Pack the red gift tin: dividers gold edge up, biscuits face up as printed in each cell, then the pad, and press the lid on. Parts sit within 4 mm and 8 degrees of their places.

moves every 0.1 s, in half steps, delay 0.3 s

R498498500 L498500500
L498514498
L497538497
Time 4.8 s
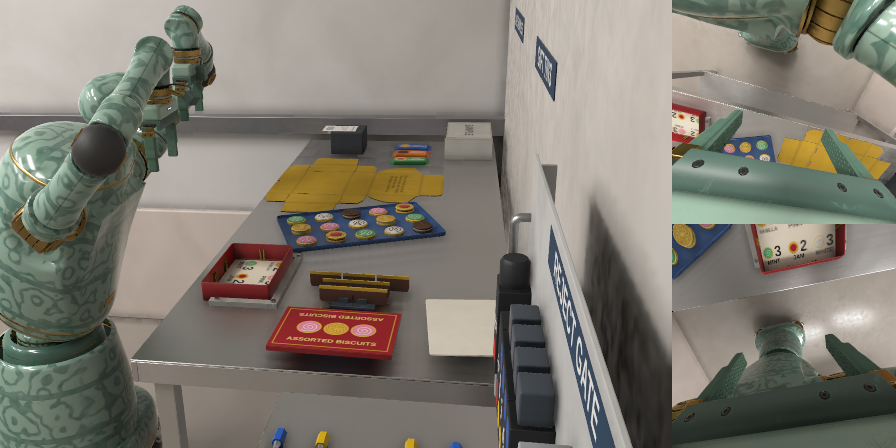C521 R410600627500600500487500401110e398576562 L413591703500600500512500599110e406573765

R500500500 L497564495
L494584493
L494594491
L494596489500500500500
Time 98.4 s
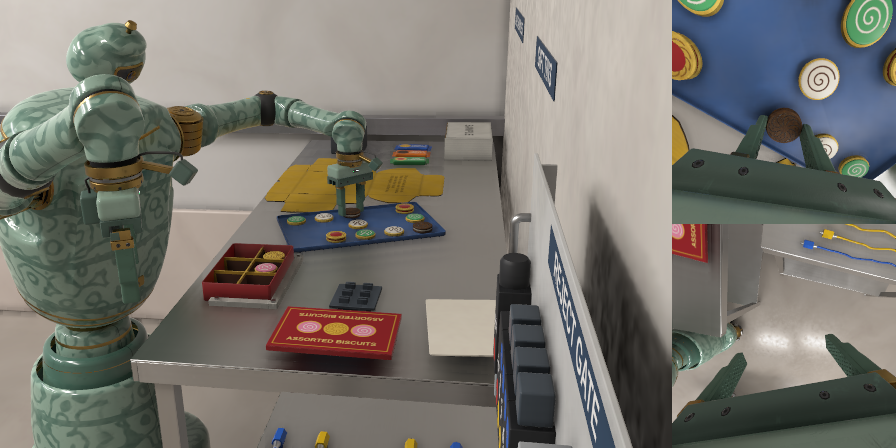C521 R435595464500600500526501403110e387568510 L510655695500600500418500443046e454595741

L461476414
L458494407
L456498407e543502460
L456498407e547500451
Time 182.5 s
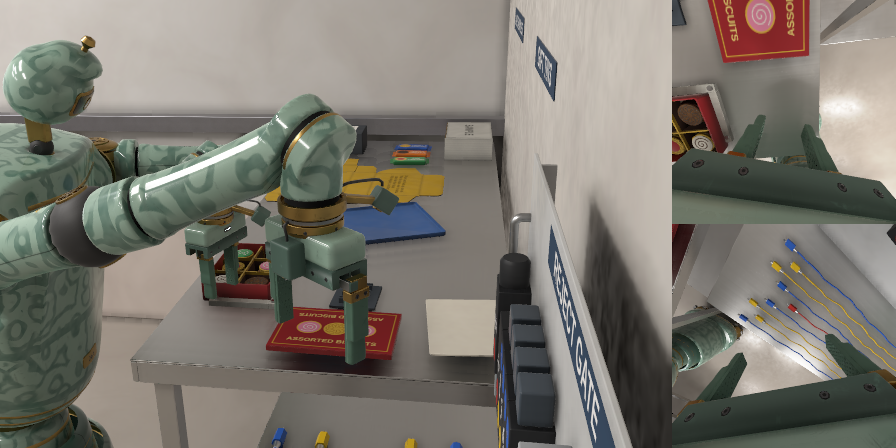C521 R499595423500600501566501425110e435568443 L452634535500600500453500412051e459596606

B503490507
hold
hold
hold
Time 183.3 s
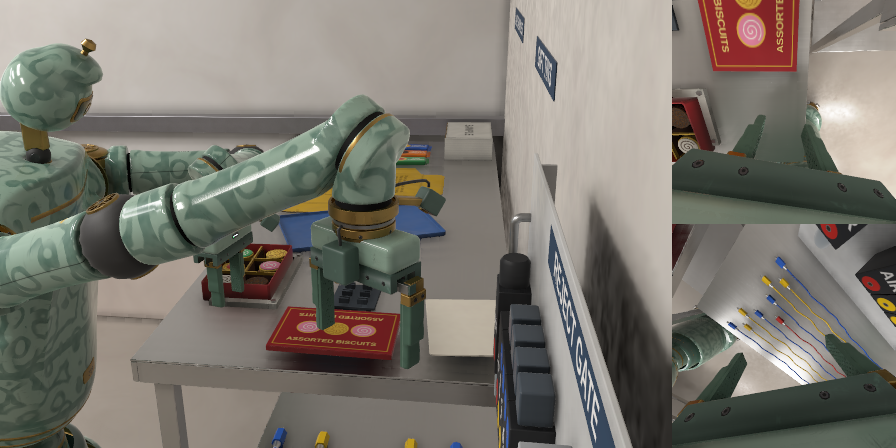C521 R510595420500600500571501429110e445568435 L456634529500600500459500409051e458596599

R509512523501496494460 L513500505499492496460
R518528547501490487460 L531502510498482492460
R529542569500484482460 L548504514496472491460
R534548583500482480460 L555504517494468489482
R538550590501482477460 L559504520493466487500
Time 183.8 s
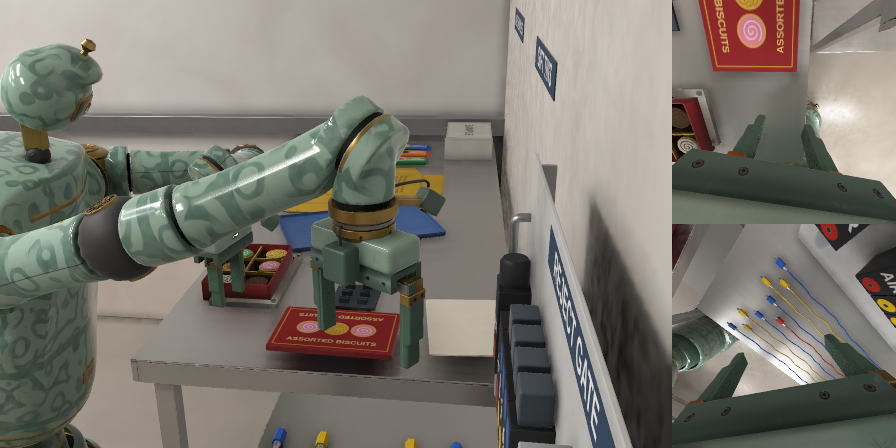C521 R511596421501600500571499430093e444569433 L457634529501600499460500408049e458596600

R538550592501482475470 L559504518493466485500
R538552590499480476500 L561504518493466485500e496500519
R540552590499480476500 L561504518491466488500e495500524
R540550590497482476500 L561502520489466488500e496502519
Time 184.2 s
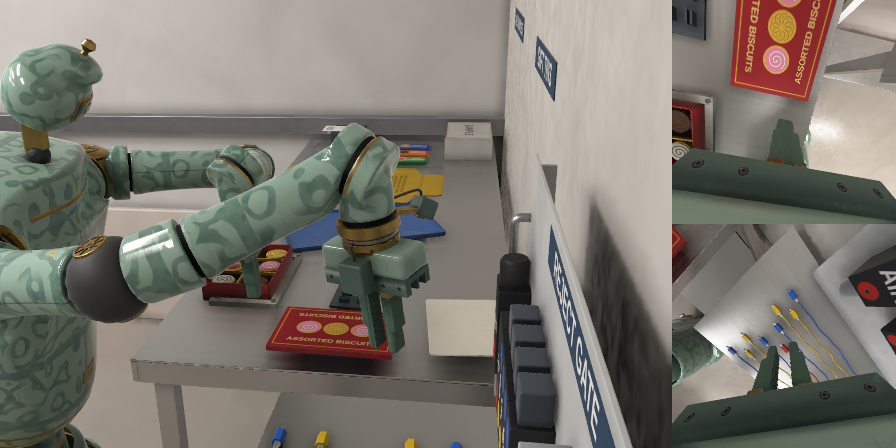C521 R518606437515599501579488439013e443578426 L468635533509600497482499402000e457597605

R538550592497482474500 L559504518489464488500e496502519
R538552590495482475500 L559504518489466488500e496498517
R537550588495482475500 L559502518489466488500e495496515
R538550592495482475500 L559502518487466486500e495504515
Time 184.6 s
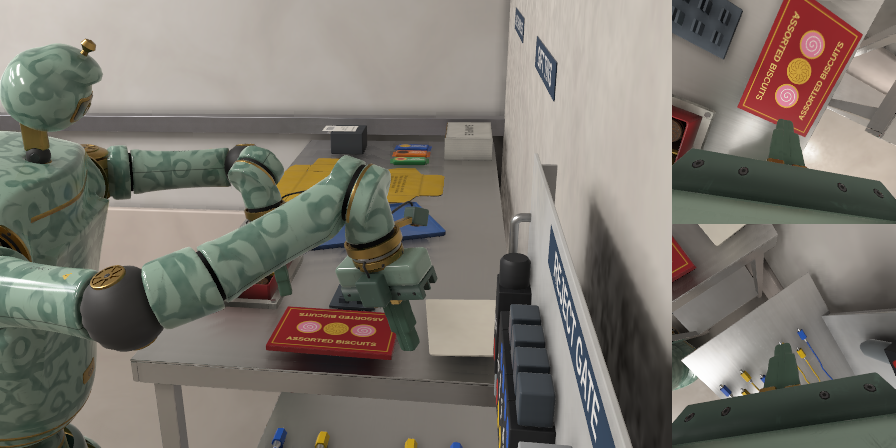C521 R527617456532595502583473451000e446587428 L481637537519598494507493400000e456598609

R538550592493484475500 L559502520485466487500e495506515
R538552592491484475500 L559504520485468489500e497504513
R538550590491484475500 L559502518485468489500e496508509
R538546590491486475500 L559502518483468489500e497506507
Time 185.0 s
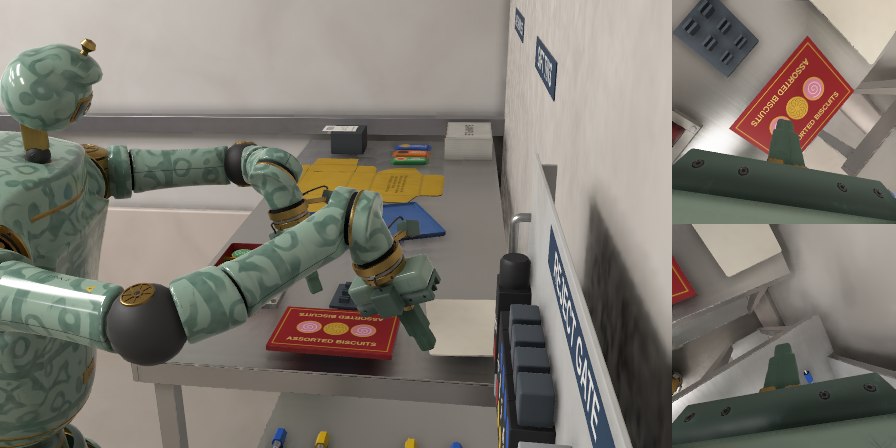C521 R535628475548588503582457463000e450595434 L494638540529595493531483406000e455598612

R538538590491486475500 L561500518483468489500e497506507
R531524577491488479500 L559502520481468490500e499514504
R524510554493492485500 L559502518481470490500e497514505
R512502528496496491500 L559502518481470488500e498508502
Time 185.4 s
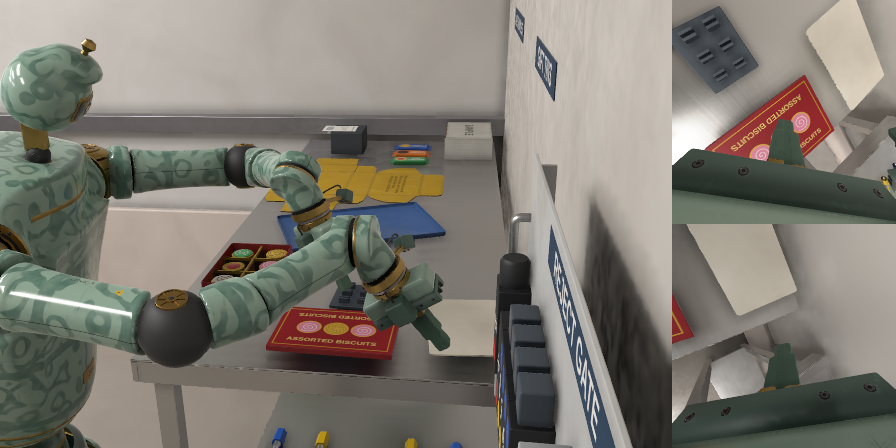C521 R543639494562579503577441476000e454602446 L507639544538592490551470419000e454599614

R502502510 L559500518481470488500
L559502518479470490500
L559502516478470490500e501508496
L561502518478470490500e501506494
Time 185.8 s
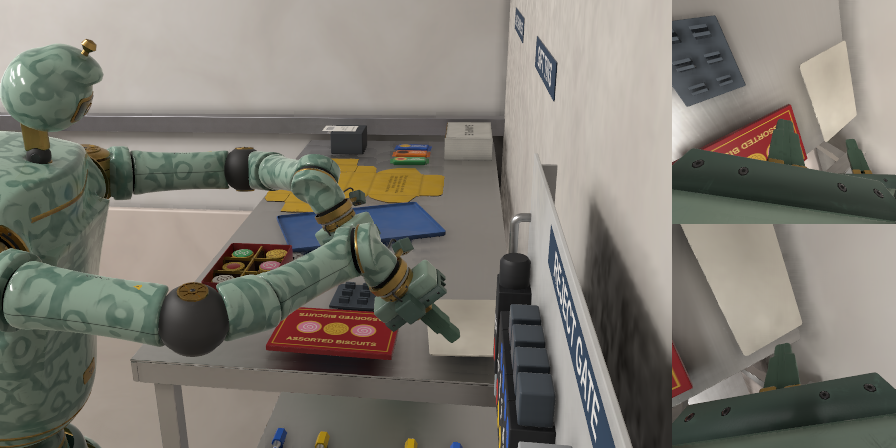C521 R549643506570572504571432484000e456605456 L521640549547587488565456437000e454601615

L561500520478472490500
L561502520478474490500
R500500500 L561502518475472489500e503510485
L559502518475472489500e503506483
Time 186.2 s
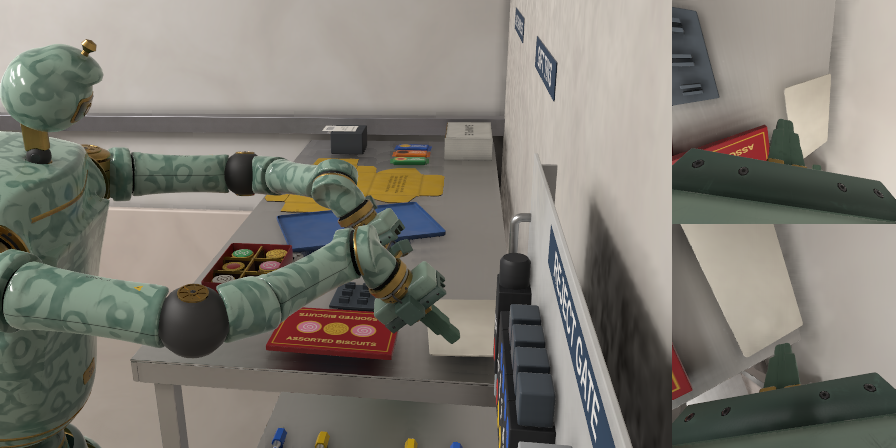C521 R549643506570571504571431484000e456605456 L534641553556582486573444461000e454604613

L554500515476476491500
L544500513480480492500
L531498510485486495500
L515498503491492496500
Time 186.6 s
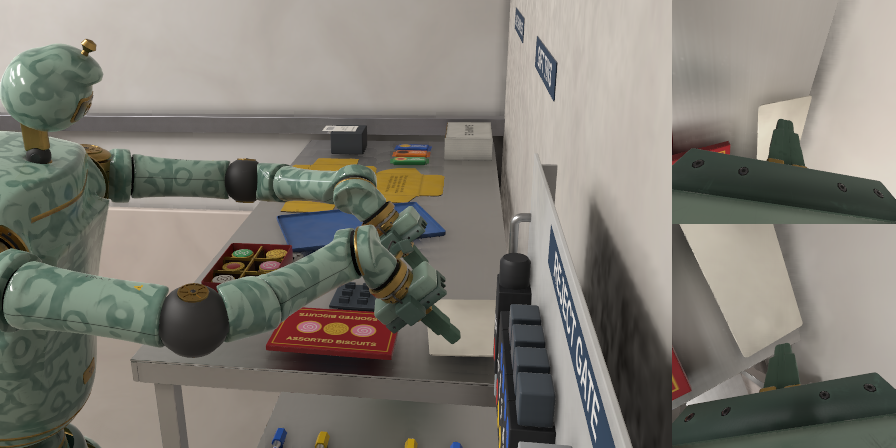C521 R549643506570571504571431484000e456605456 L547642557564575485574434487000e455606610

L502502502
L498502498
hold
hold
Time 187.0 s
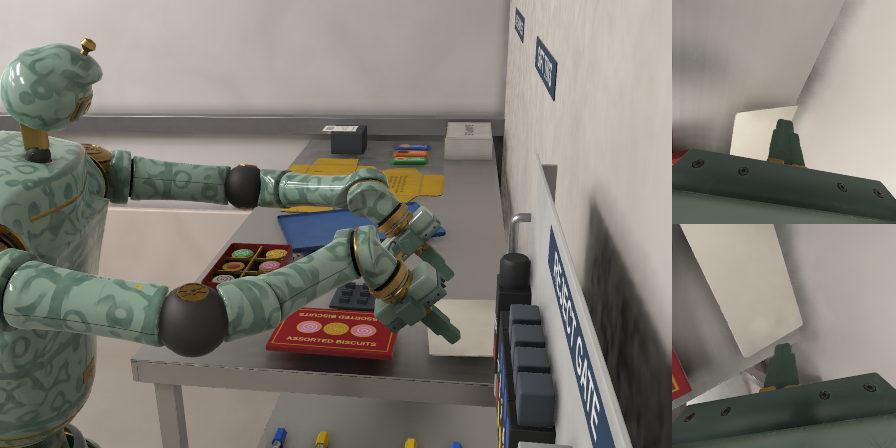C521 R549643506570571504571431484000e456605456 L554642559568571484573431503000e455608606

hold
R510506492 L514506507
R523514485 L532518516
R530522479500498500500 L541528518
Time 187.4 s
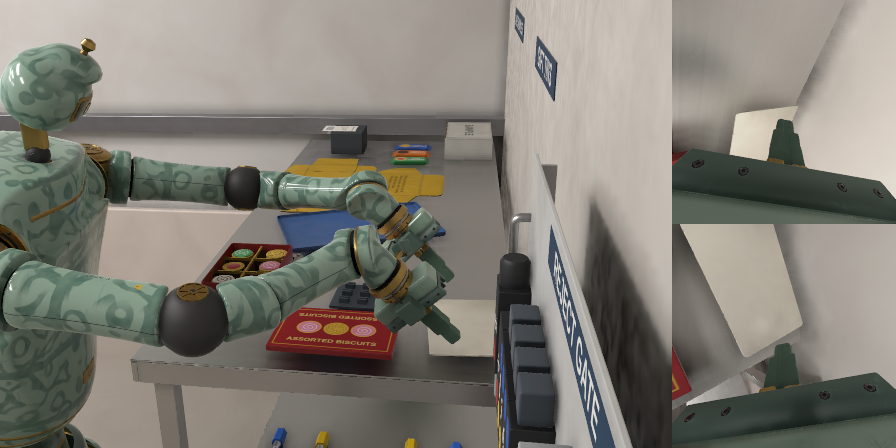C521 R549643506570571504571431484000e456605456 L554643559569571484572431503000e455609606

R529526482 L539532518
R518528488 L525532513
R505528497 L509530504
R500518502 L500518500
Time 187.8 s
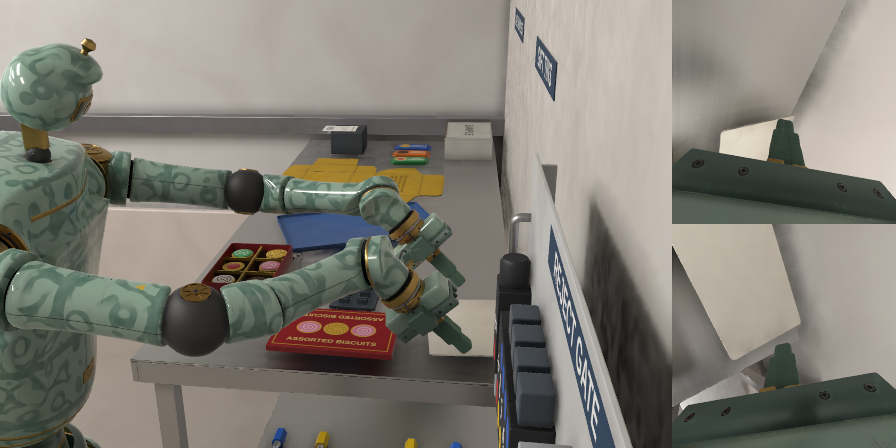C521 R554647503570572504571432484000e456606459 L560648562568571484573431503000e456609601

R499506504 L499506496
R498496509 L498498492
R498496511 L497496488
R501496512 L497496486
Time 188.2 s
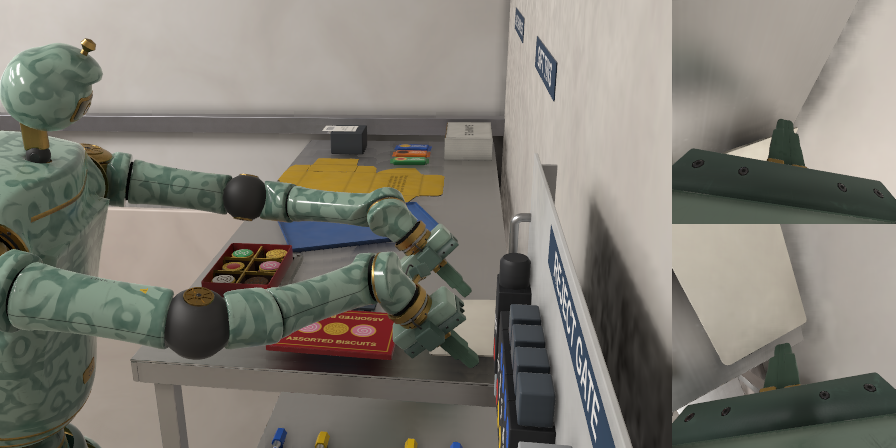C521 R556652502570572504571432485000e456609461 L563653563568571484573431503000e456610595

R501496512 L497496488
R500496508 L498496492
L499498494500500500500
hold
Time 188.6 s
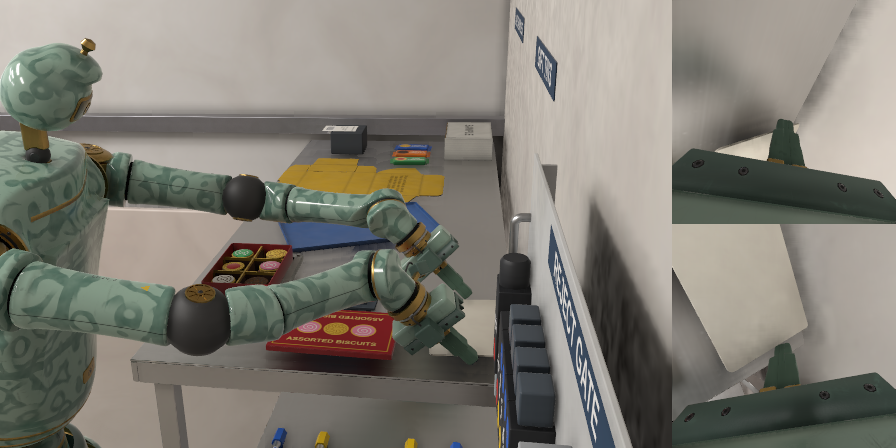C521 R556652504570572504571431485000e456608463 L562653560568571484572431503000e456610594

L498498500
hold
hold
hold
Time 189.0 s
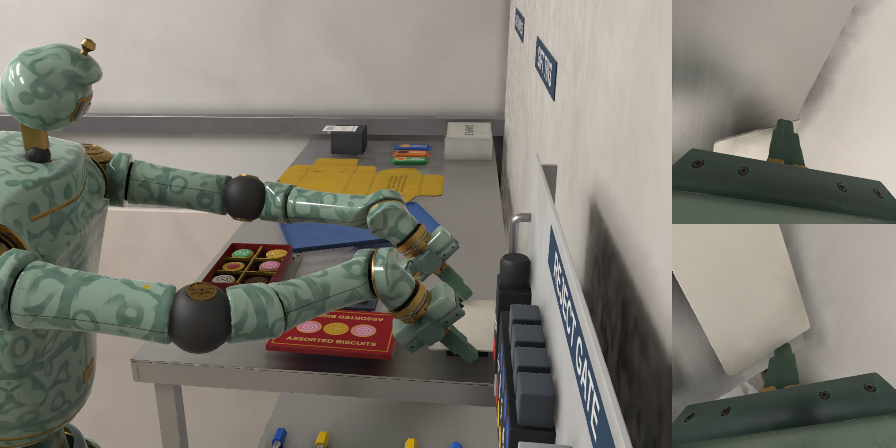C521 R556652505570572504571431485000e457608464 L562653559568571484573431503000e457610593

R498498502 L499500496
R499498506 L499498494
hold
hold
